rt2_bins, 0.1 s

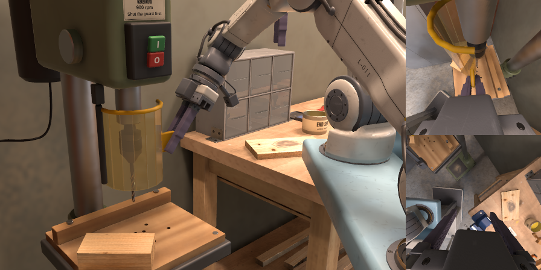R 405 -455 370, 0 0 -100, 0 -100 0, 80. L 646 -183 183, 46 36 -81, 62 -79 0, 8. Camera 535 584 463, 5 -95 -32, -100 -6 1

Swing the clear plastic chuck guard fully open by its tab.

0 128 128 128 128 128 128 0 125 135 128 128 128 114 255
